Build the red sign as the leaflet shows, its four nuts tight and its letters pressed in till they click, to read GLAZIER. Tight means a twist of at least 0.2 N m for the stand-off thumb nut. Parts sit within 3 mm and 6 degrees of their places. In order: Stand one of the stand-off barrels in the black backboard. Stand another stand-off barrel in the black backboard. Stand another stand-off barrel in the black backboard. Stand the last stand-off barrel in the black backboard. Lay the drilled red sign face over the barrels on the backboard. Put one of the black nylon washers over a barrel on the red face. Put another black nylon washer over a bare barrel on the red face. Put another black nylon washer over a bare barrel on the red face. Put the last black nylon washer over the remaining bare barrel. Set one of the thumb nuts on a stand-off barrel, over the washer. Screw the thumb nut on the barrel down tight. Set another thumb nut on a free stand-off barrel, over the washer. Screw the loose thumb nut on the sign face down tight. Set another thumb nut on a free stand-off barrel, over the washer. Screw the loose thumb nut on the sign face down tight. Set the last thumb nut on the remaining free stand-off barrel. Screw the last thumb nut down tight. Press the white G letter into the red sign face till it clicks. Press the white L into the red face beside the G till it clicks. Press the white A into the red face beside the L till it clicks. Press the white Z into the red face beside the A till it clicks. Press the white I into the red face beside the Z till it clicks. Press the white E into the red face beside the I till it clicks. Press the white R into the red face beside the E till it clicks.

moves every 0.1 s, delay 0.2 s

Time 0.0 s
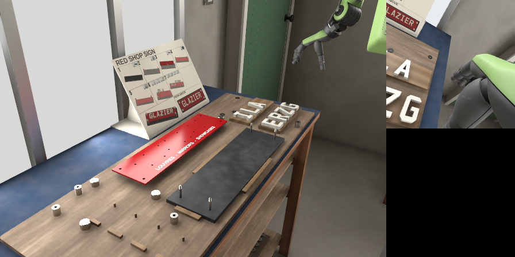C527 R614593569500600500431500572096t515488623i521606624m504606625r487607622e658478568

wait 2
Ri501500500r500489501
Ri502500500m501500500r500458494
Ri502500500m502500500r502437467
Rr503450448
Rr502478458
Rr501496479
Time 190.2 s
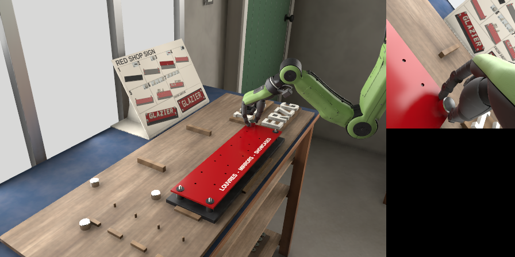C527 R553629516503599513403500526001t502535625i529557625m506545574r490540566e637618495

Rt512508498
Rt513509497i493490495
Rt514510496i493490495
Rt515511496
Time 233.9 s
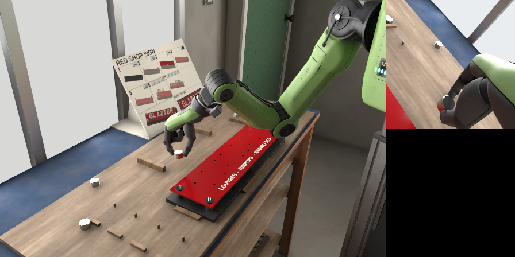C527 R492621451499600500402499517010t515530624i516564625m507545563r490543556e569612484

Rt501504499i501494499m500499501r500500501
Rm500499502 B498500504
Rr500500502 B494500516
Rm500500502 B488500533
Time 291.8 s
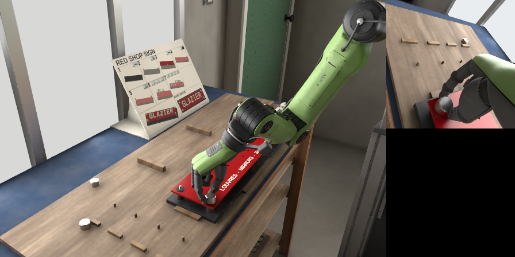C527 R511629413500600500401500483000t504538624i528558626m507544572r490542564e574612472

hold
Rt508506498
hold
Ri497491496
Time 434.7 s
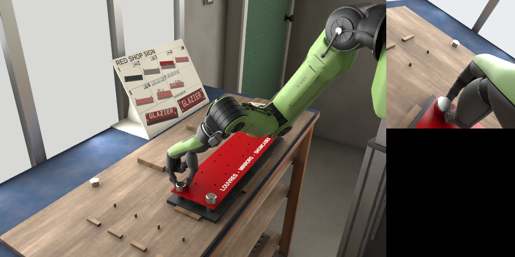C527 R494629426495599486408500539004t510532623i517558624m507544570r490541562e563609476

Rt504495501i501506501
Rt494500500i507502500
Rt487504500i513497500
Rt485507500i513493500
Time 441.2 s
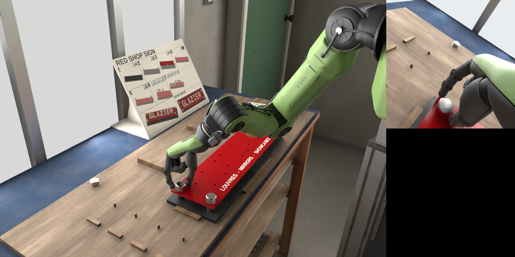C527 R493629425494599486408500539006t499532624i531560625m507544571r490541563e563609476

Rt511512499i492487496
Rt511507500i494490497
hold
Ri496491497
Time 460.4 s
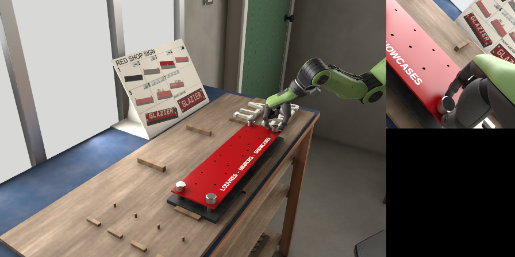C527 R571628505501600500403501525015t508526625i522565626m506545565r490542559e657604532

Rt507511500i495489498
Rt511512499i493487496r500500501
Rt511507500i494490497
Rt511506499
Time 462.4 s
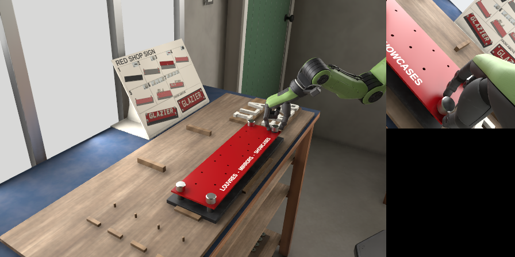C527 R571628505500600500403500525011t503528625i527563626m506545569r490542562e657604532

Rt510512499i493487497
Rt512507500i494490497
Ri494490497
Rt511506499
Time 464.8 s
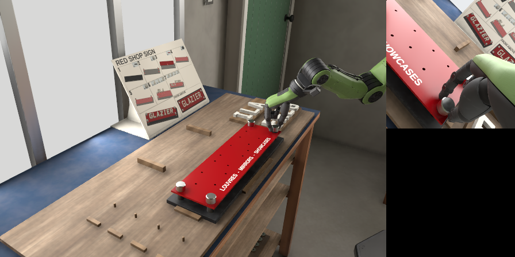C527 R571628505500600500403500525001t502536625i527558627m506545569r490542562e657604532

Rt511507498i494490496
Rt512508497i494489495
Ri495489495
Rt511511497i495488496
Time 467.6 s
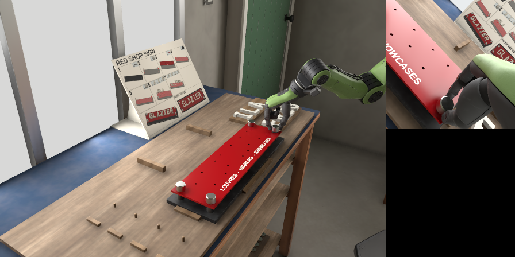C527 R571628505501600500403501525008t512530625i516561626m506545569r490542562e657604532

Rt498497500i503504500
R500500500t492500500i508500500
Rt488505500i513495500
Rt488507500i512493500
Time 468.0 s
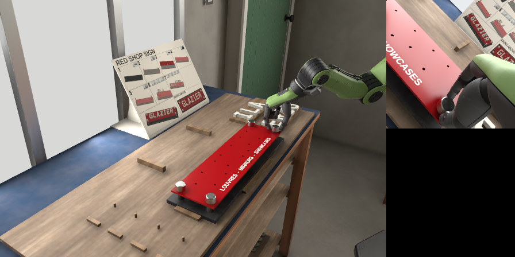C527 R571628505500600500403500525016t512525625i517566626m506545569r490542562e657604532

Rt494508500i506492500
Rt502510499i498491498
Rt509513499i493488497
Rt510512498i493487496
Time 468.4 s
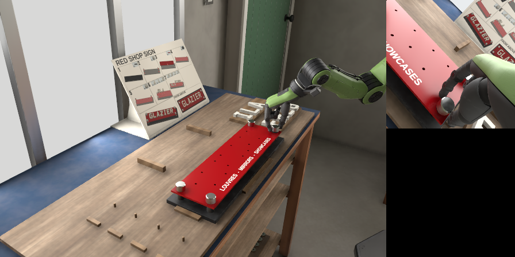C527 R571628505500600500403500525005t500532625i530559626m506545569r490542562e657604532

Rt511506500i495490497
Rt511506499i495490496
Rt511506499i494490496
Rt511507498i494490496
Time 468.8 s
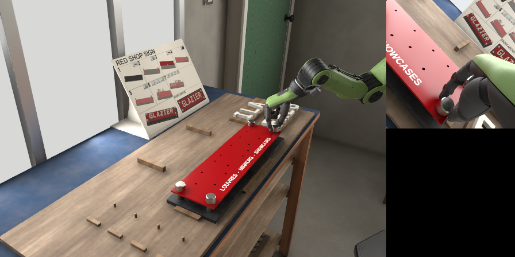C527 R571628505500600500403500525001t503535625i527558627m506545569r490542562e657604532

Rt511509497i494490495
Rt511510497i495489496
Rt511511497i496489496
Ri497489496
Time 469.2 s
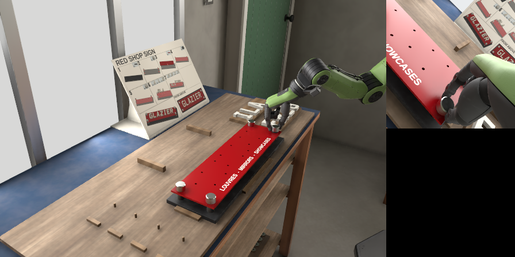C527 R571628505500600500403500525006t507532625i522560626m506545569r490542562e657604532

Rt509512496
Rt504497500i498503500
Rt503494500i499506500
Rt501495500i501506500
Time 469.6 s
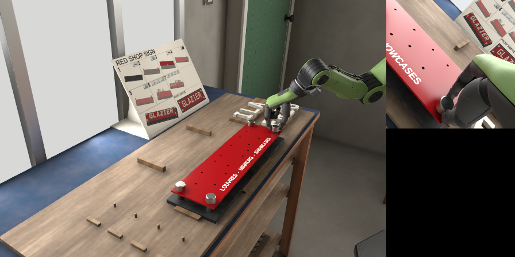C527 R571629505501600500403501525008t512530625i516560626m506545569r490542562e657604532

Rt495498500i506503500
Rt489503500i512498500
Rt487507500i513494500
Rt491508500i509493500
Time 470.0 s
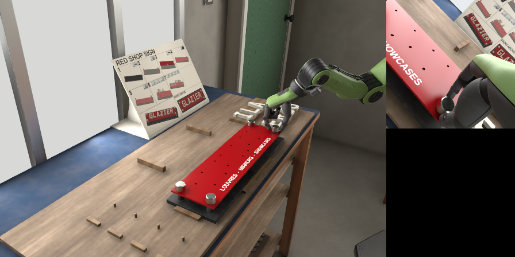C527 R571628505500600500403500525016t510525625i519566626m506545569r490542562e657604532

Rt499509499i501491499
Rt507511499i495488498
Rt510512498i492487496
Rt511506500i494490497
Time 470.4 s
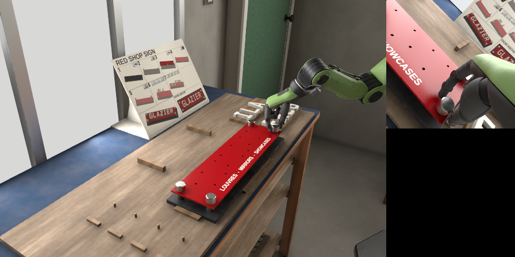C527 R571628505500600500403500525004t500533625i530559626m506545569r490542562e657604532

hold
Rt511506499i495490496
Rt511507498i494490496
Rt511508497i493490495
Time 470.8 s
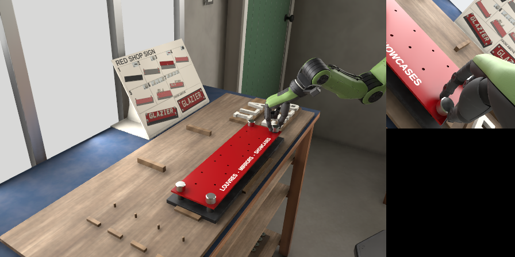C527 R571628505500600500403500525002t504534625i527558627m506545569r490542562e657604532

Rt511509497
Rt511510497i496489496
Ri497489496
Rt510512497
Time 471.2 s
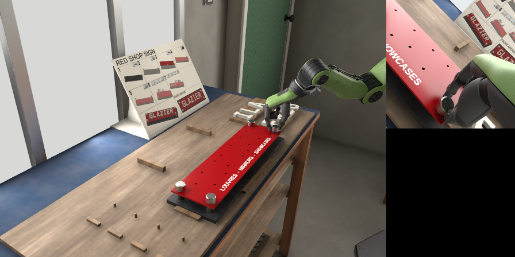C527 R571629505500600500403500525007t508531624i520560626m506545569r490542562e657604532

Rt504498500i497502500
Rt503495500i499505500
Rt502495500i500506500
Rt497497500i504504500
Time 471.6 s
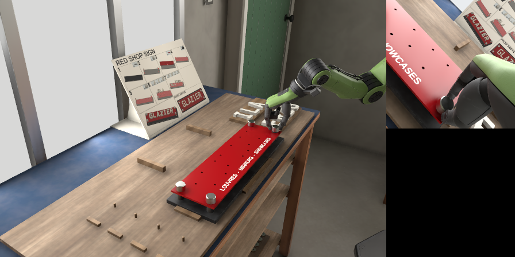C527 R571629505501600500403501525010t512529625i516562626m506545569r490542562e657604532

Rt491501500i509500500
Rt487505500i513495500
Rt488507500i511493500
Rt496509500i505492500
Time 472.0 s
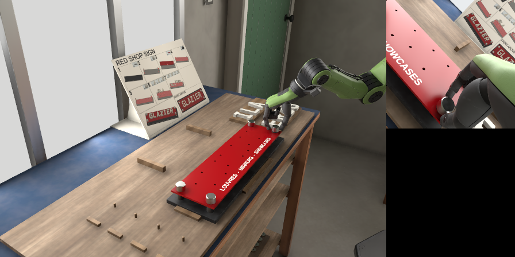C527 R571628505500600500403500525016t510525625i520566626m506545569r490542562e657604532

Rt504511499i497490498
Rt510513499i493487497
Rt511507500i493489497
Ri494490497
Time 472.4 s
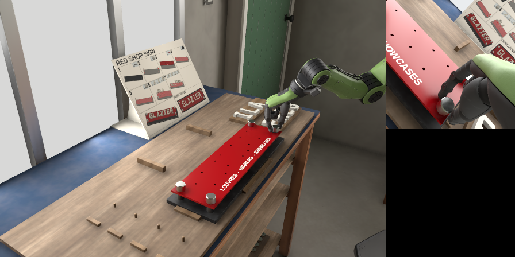C527 R571628505500600500403500525002t501535625i530558626m506545569r490542562e657604532

Rt511506499
Ri495490496
Rt511508497i494490495
Rt511509497i494490495
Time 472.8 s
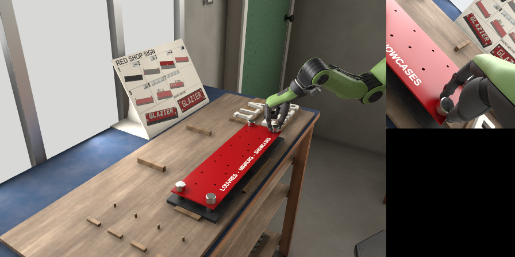C527 R571628505500600500403500525003t504533625i526558627m506545569r490542562e657604532

Rt511510496i494489495
Rt511511497i496489496
hold
Rt504499500i498502500
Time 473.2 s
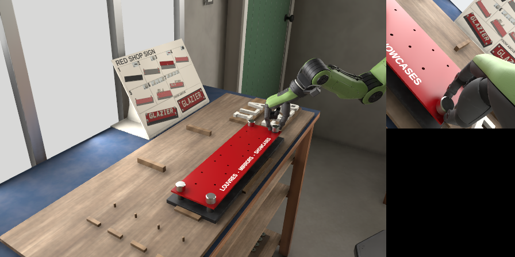C527 R571629505500600500403500525007t509531625i518560626m506545569r490542562e657604532

Rt503496500i499504500
Rt503495500i500506500
Rt500497500i502504500
Rt493500500i507501500
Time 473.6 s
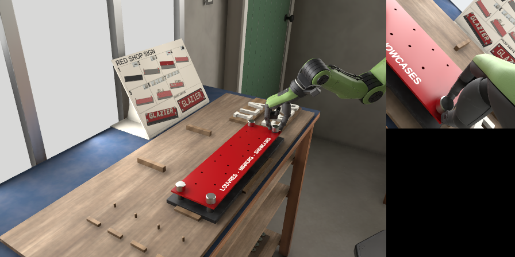C527 R571629505501600500403501525011t512528625i516562626m506545569r490542562e657604532

R500501500t488504500i512497500
Rt486507500i512494500
Rt492508500i507493500
Rt501510499i500491499
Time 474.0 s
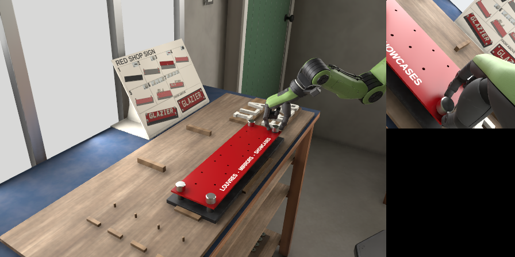C527 R571628505500600500403500525014t507526625i523565626m506545569r490542562e657604532

Rt509512499i495488498
Rt511512498i493487496
Rt511506500i494490497
Rt511505499i494490496
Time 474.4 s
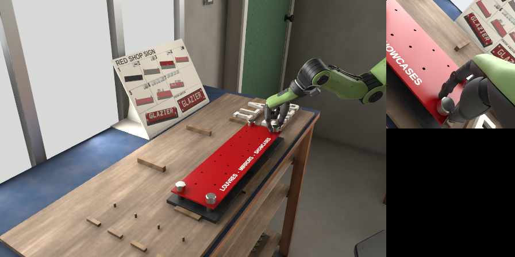C527 R571629505500600500403500525000t502536625i529557626m506545569r490542562e657604532

Ri494490496
Rt511507498i494490496
Rt511508498i494490496
Rt512509497
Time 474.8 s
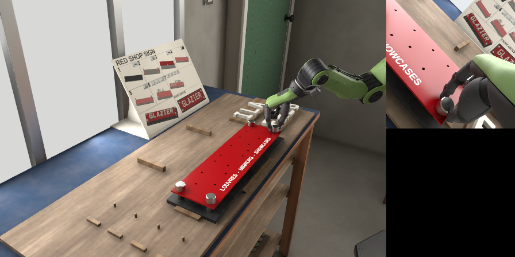C527 R571629505500600500403500525003t505534625i525559627m506545569r490542562e657604532

Ri496489496
Rt511511497i497489496
hold
Rt505498500i498503500
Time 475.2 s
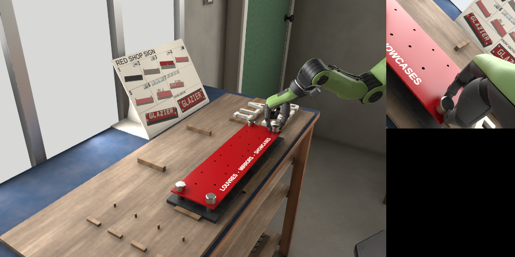C527 R571629505500600500403500525007t510530625i518560626m506545569r490542562e657604532

Rt503495500i499506500
Rt502495500i500506500
Rt496498500i505503500
Rt490502500i510499500
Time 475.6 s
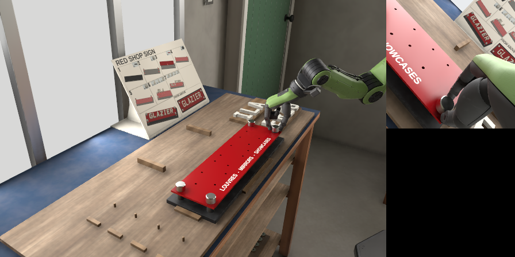C527 R571629505501600500403501525013t513526625i516564626m506545569r490542562e657604532

Rt487506500i513494500
Rt490508500i510493500
Rt497509500i503492499
Rt505511499i496489498
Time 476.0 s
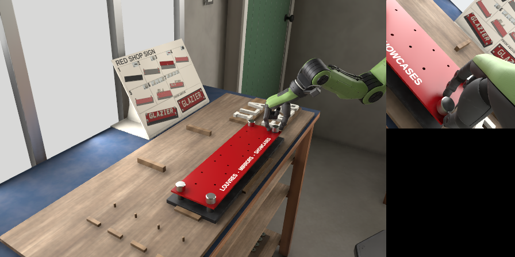C527 R571629505500600500403501525011t502528625i528562626m506545569r490542562e657604532

Rt510512498i493487496
Rt511507499i493490497
hold
Rt511506499
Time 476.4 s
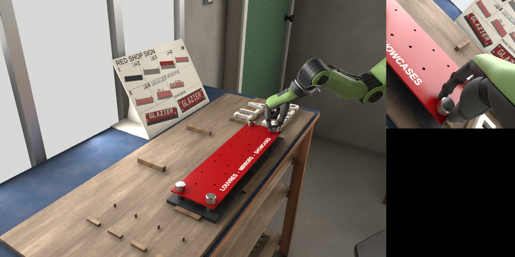C527 R571629505500600500403501525000t502536625i528557626m506545569r490542562e657604532

Ri495490496
Rt511508498i495490496
Rt511509497i494490495
Rt511510497
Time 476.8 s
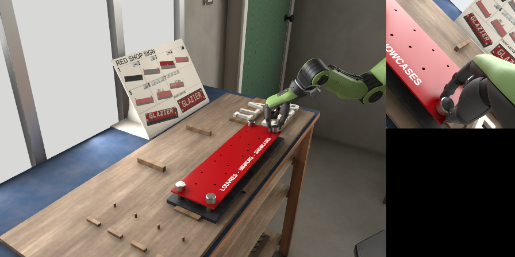C527 R571629505500600500403500525004t505533625i524559627m506545569r490542562e657604532

Rt511511497i496489496
hold
Rt505498500i497502500
Rt504495500i499505500
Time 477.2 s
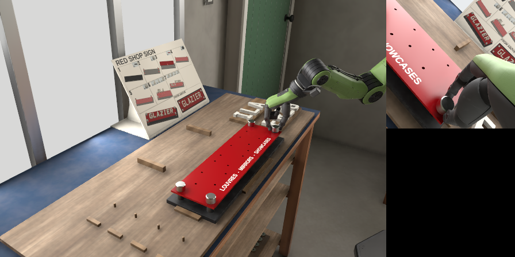C527 R571629505501600500403501525007t510530625i517560626m506545569r490542562e657604532

Rt503495500i499506500
Rt499497500i503504500
Rt492501500i508500500
Rt487505500i512496500
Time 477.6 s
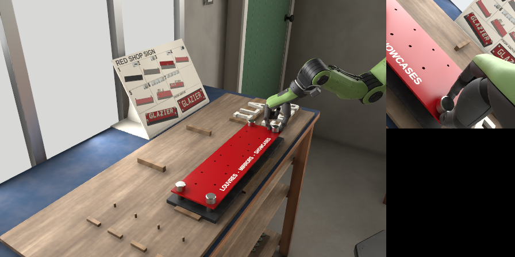C527 R571629505500600500403500525015t514525625i516565626m506545569r490542562e657604532

Rt487507500i512493500
Rt494508500i506493500
Rt503510499i499490498
Rt510513499i494488497
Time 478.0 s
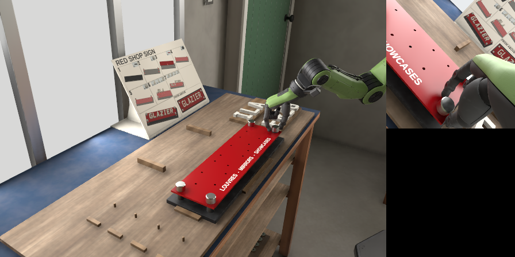C527 R571629505500600500403501525010t501528625i528562626m506545569r490542562e657604532

Rt510511498i493487496
Rt511506499i494490497
Ri494490496
Rt511506499i494490496
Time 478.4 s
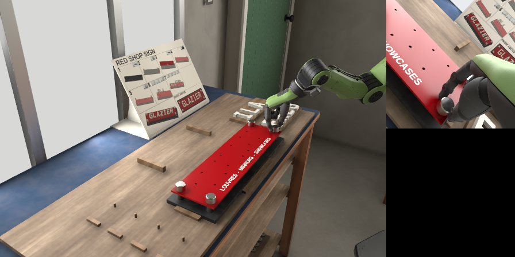C527 R571629505500600500403500525000t502536625i528557626m506545569r490542562e657604532

Rt511508498i494490496
Ri494490496
Rt511510497i494490496
Rt511511497
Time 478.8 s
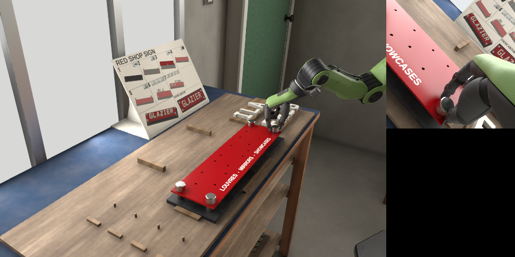C527 R571629505500600500403500525005t506532625i523559627m506545569r490542562e657604532

Rt511512496i498489496
Ri499489496
Rt504497500i498504500
Rt503495500i499507500
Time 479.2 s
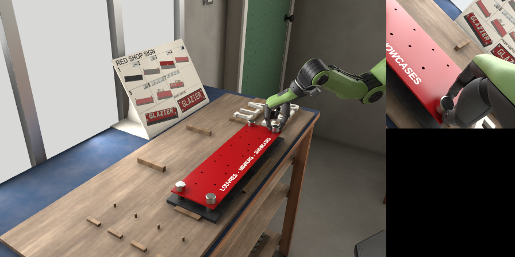C527 R571629505501600500403501525008t511530625i517560626m506545569r490542562e657604532

Rt501495500i501506500
Rt495498500i506503500
Rt489503500i511498500
Rt487507500i513494500
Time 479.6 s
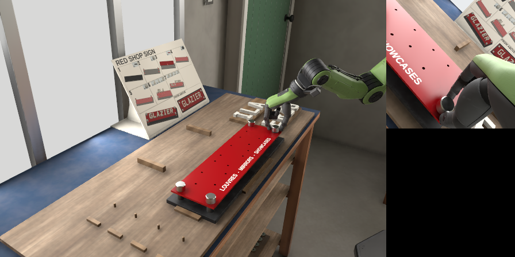C527 R571629505500600500403500525016t513525625i516566626m506545569r490542562e657604532

Rt491508500i509492500
Rt499509500i501491499
Rt507511499i495489497
Rt510512498i493487496
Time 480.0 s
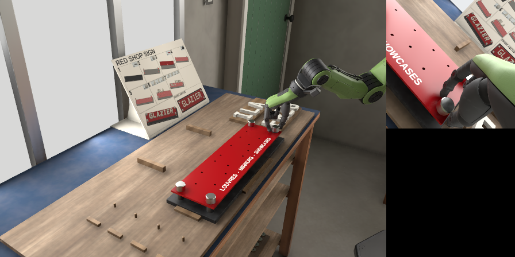C527 R571629505500600500403501525008t500530625i530561626m506545569r490542562e657604532

Rt511507499i494490497
hold
Rt510506499i494491496
Rt510507498i494490496
